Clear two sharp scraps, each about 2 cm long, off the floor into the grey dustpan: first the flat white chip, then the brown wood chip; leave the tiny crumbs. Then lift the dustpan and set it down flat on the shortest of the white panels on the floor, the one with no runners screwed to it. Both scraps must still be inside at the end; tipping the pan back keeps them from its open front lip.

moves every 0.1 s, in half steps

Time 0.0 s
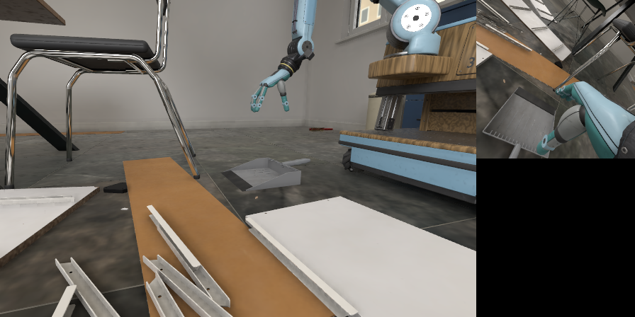C512 R531501474500600500405500469096t515488623i521606624m504606625r487607622l472604602e572356482

R500498500
Rm500498500
Ri498500500m500481499r500489501l500498501
Ri496500500m500456485r500458494l502476507
Ri495500500m502445462r502437467l506446496
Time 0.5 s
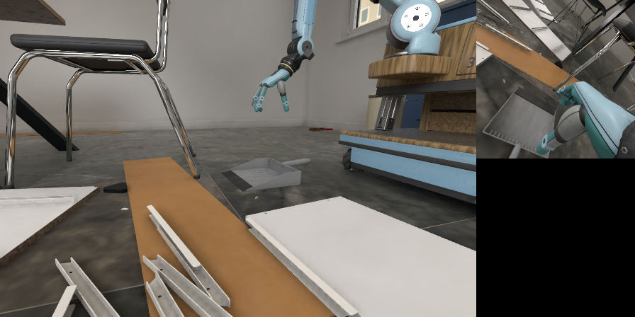C512 R531502474500600500405500469086t515488623i518605624m504573618r487577620l473589608e572356482

Rm502459456r503449447l507439468
Ri498500500m502482469r502476456l505461455
Rr501496479l501488464
Rm500499494l500500486
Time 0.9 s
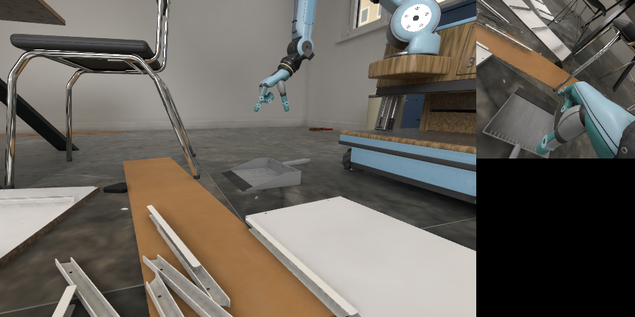C512 R531502474500600500405500469071t515488623i516605624m506544579r490539570l478538564e572356482

Ri499500500m500500495r500501496l500501494
R491500493t500503501i500496501r500501496
R476506481501498502500t500507501i500493501
R452516464501496502500t500510501i500491501
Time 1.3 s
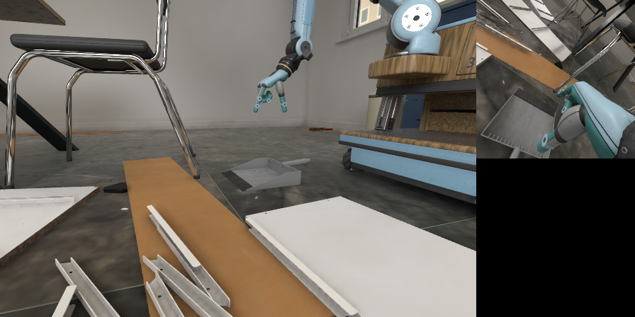C512 R529502473500600500405500469064t515493624i515599625m506544574r490540566l478539560e571357481

R432524449503494501500t500511500i500490500
R411530435503492503500t500509499i500490496
R400534427503492503500t500509495i500490491
R394536422501492504500t500511488i500490487
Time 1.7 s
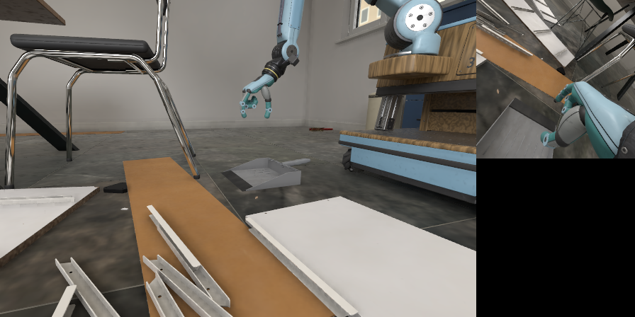C512 R514508462499600502406499465043t515506622i515585619m506544574r490540566l478539560e562363475

R391538419501492504500t501512484i501491486
R391538419502490506500t501509487i501491491
R390538418504490505500t500509493i501491496
R389538420504490505500t500509497i501490499
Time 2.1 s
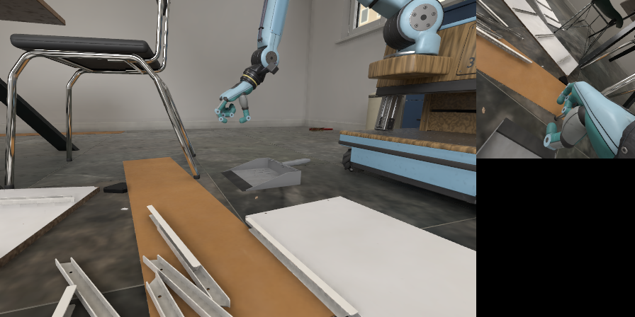C512 R495515449497600503409498460024t516519607i517573608m506544574r490540566l478539560e551372466

R389538420503492503500t501511499i501490500
R389538420501492504500t501509500i500495500
R391536419502492506500t501504500i500499500
R391536419502490506500t500498499i501496498m500500499r500500499l501500498
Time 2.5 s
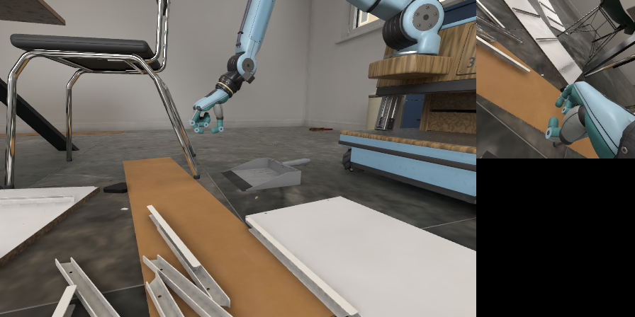C512 R476522436495600504411497455012t517528606i517567608m506544574r490540566l478539560e542383459

R391536419502490506500t499495500i500498500m500500501r500501500l501500499
R389538422502490506500t500499500r500501500
R389538420502492506500t501503501m500500501r500500501
R389538420502492506500t501504500
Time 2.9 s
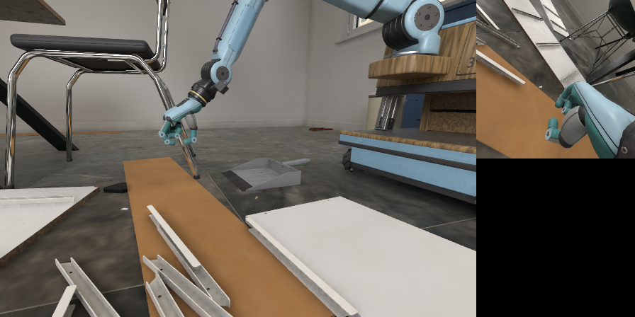C512 R457529423493600505413496450012t517527607i517565608m506543575r490540566l479539559e535397454

R389538420501492504500t500503499i501496499m500500499r500500499
R391536419501490504500t500508497i501491496m500500497r500500497l500501498
R391536421502490506500t499500500i500499500m500501500r499500500l500500501
R398536427502490506500t500499501i499503501m500500501r500500501l500500501
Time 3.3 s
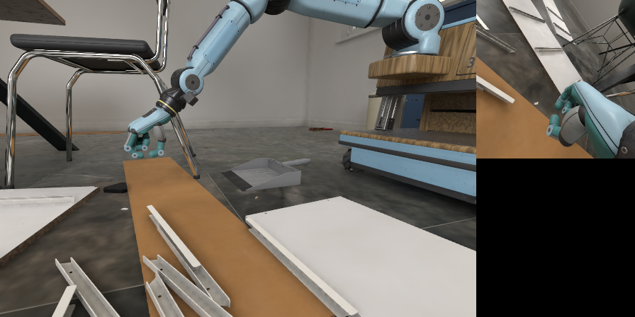C512 R438535409491599506417496445005t517531605i518561606m506544573r490540565l479539559e528416451

R406540433502490506500i499505502
R423544448502490506500
R441548462500490506500
R462550478500490506500
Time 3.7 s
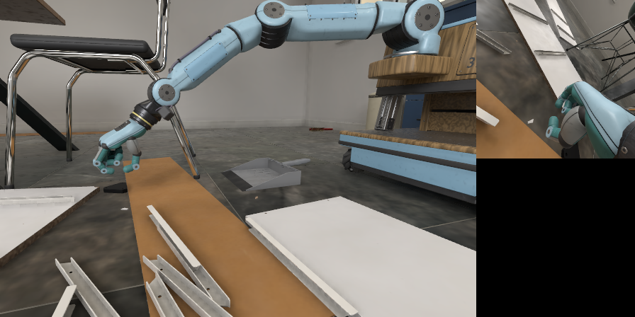C512 R425543400488599506420494440009t517529606i518564608m506543574r490540566l479539560e526441449

R479546489500492506500
R492534496501494504500
hold
hold
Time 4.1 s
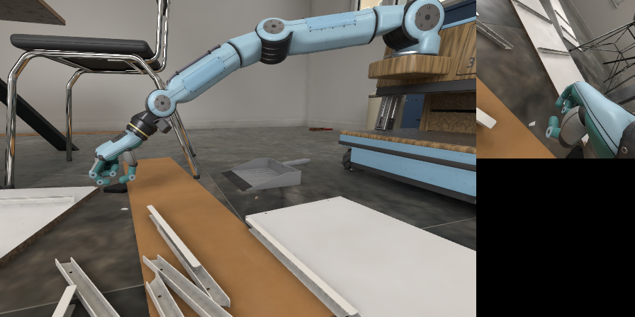C512 R423549400486599507422493437009t517529606i518564608m506543574r490540566l479539560e527452448

hold
R500498500
hold
hold
R499498498
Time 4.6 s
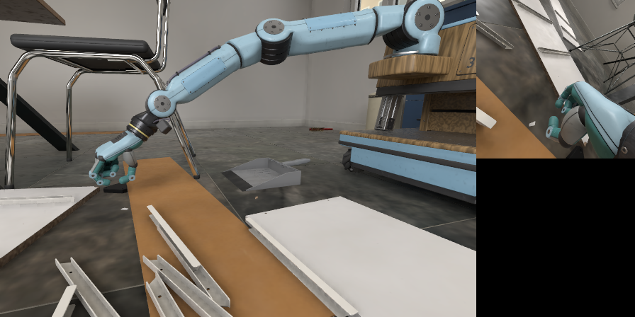C512 R423549400486599507422493437009t517529606i518564608m506543574r490540566l479539560e527453448

R499508498e497506493
R499520498e495510487
R500528500e493512488
R501524502e496510489
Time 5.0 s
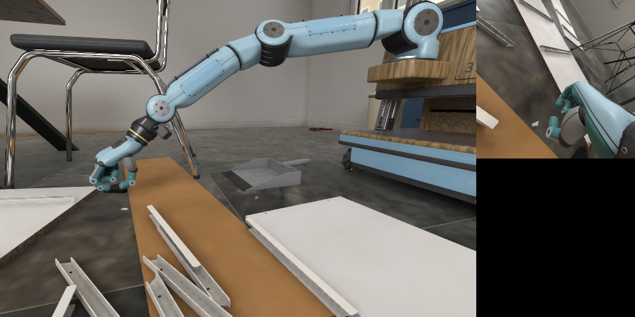C512 R423553399486599507422493437009t517529606i518564608m506543574r490540566l479539560e526454447

Re499504492
R500500500
hold
hold
hold
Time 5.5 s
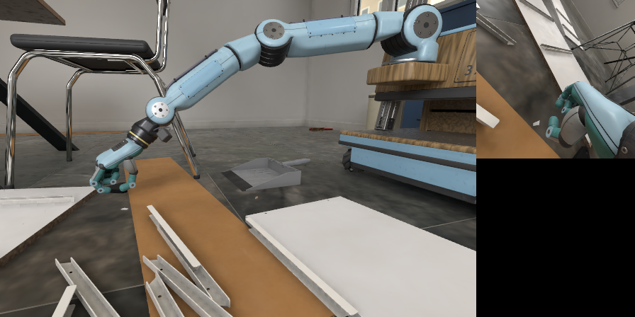C512 R423554400486599507422493437009t517529606i518564608m506543574r490540566l479539560e526455446

R508514499
R516530496
R519546495
R513548495
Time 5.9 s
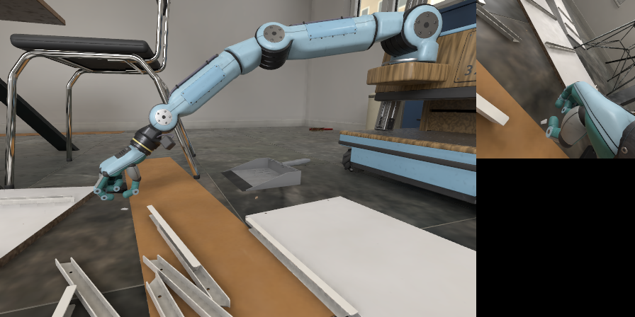C512 R425559399486599507422493437009t517529606i518564608m506543574r490540566l479539560e526457445

R502544499
R493538503
R489528504
R491518504
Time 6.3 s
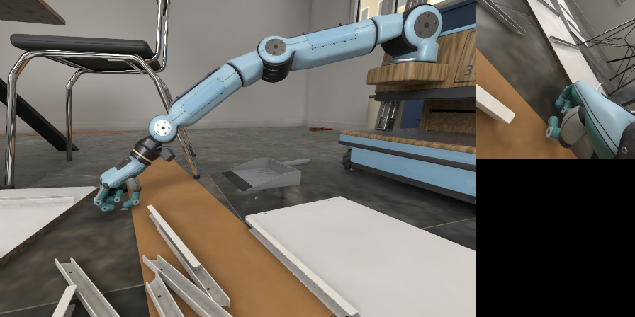C512 R425566399486599507422493437009t517529606i518564608m506543574r490540566l479539560e528466444

R494510502
hold
R500502500
hold
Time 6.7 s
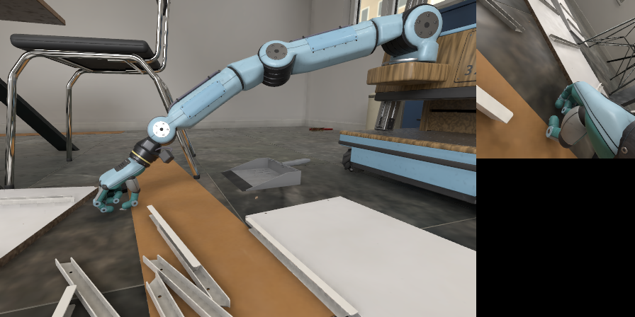C512 R424566399486599507422493437008t517530605i518564608m506543574r490540566l479539560e529469443

hold
Rt500499502
R501502497498508501500
R502502493495522498500
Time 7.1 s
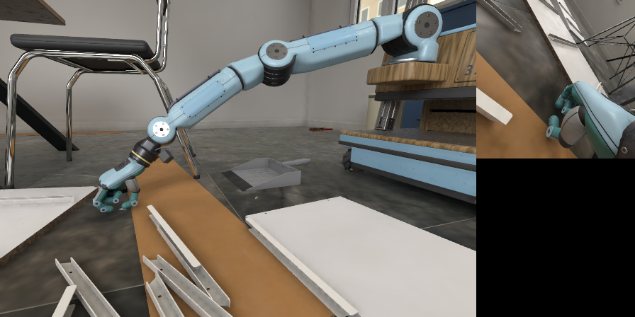C512 R424566399486599506421493439008t517530606i518564608m506543574r490540566l479539560e529469442

R505502490492536496500
R505504490492544495500
R505504490492548496500t501498502
R503502490492548496500
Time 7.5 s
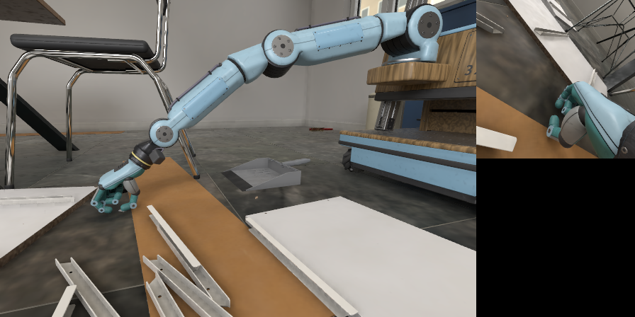C512 R424567397491599504408493461007t517531605i518564608m506543574r490540566l479539560e529465434

R505502490490548497500
R504502492491550499500t501497503
R505502492491550499500
R505502492491550499500
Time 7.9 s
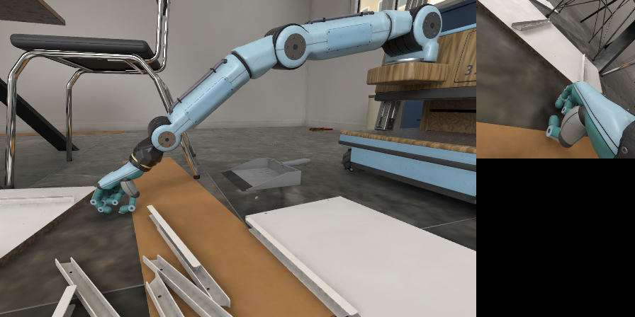C512 R425566396493600501401493488008t517531606i518564608m506543574r490540566l479539560e532463421

R505502492490550502500t501496503
R507502491490550502500
R507502489491548504500
R509504490491548504500
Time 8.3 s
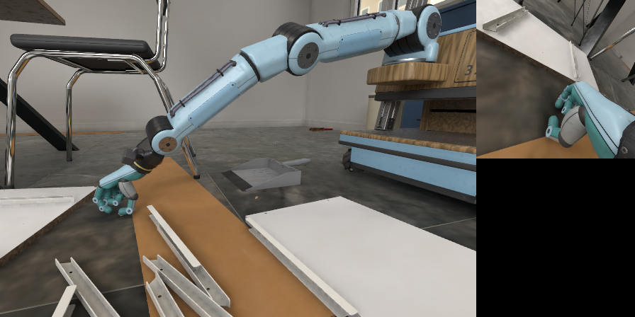C512 R426566394492600497401493516009t518530607i518564608m506543574r490540566l479539560e536466411

R509504490491548504500t500497502
R509504490491550504500
R510504492493542503500
R507502495
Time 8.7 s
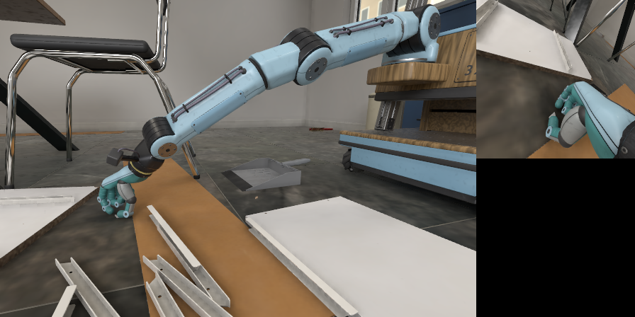C512 R427567392490599494409493541009t518530607i518564608m506543574r490540566l479539560e540471406

R504492499
R503476501
R503466501500494500500
R503464501502478499500t499501499
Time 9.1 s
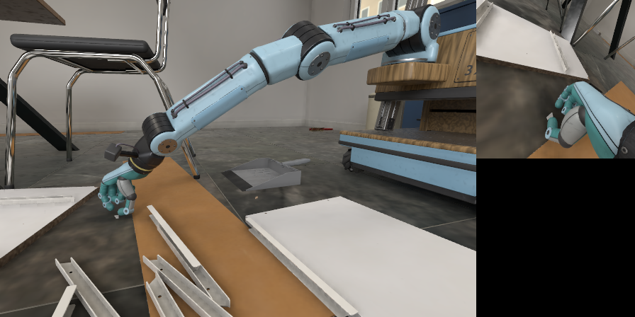C512 R427563392490599493409493541011t518527609i518564608m506543574r490540566l479539560e541469404

R505474502505458496500
R504480500504444494500t500502498
R506484500506434493500
R506484498507430495500
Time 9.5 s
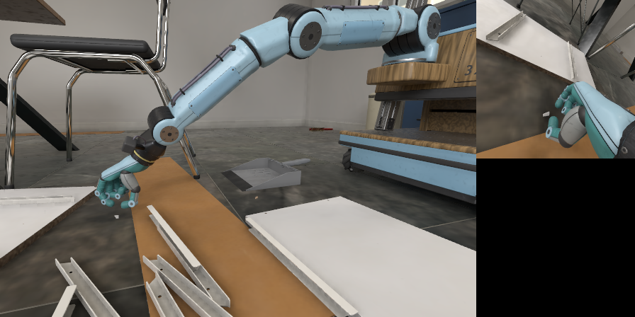C512 R428561392495600494401496511009t518529607i518564608m506543574r490540566l479539560e536457408

R505484496507428495500
R504484494505430496500
R501482497506434498500
R501484497504440499500
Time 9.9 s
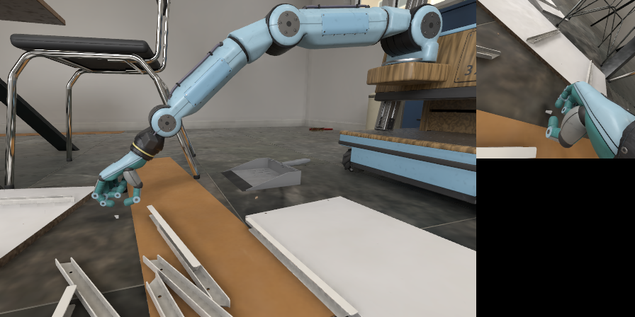C512 R430560391499600498404499471009t518529606i518564608m506543574r490540566l479539560e529452426

R500484500504450500500
R501488502504458499500
R501490502502470499500
hold
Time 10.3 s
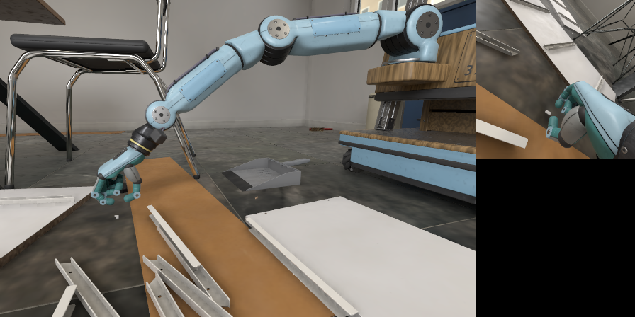C512 R430558391500600500413500450009t518529606i518564608m506543574r490540566l479539560e527455438

R501496502
R501498502500498500500
hold
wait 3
R502496499
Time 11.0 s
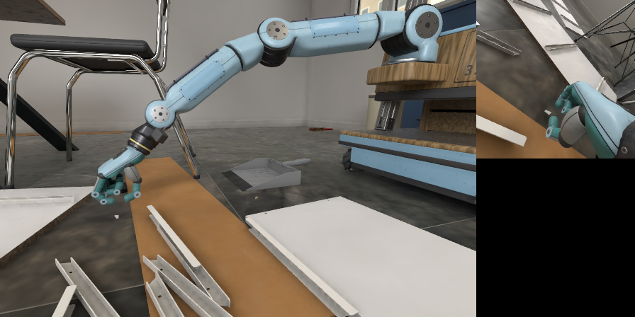C512 R430558391500600500414500448009t518529606i518564608m506543574r490540566l479539560e527456439

R502494499
hold
hold
hold
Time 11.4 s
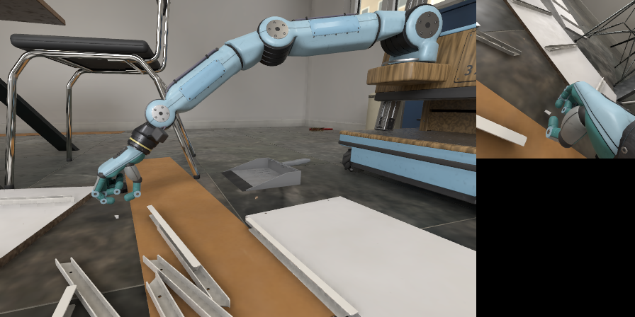C512 R430558391500600500414500448009t518529606i518564608m506543574r490540566l479539560e527455439

R490514495507498506500
R482532492511496511500
R482546492511496511500
R487544494508496510500
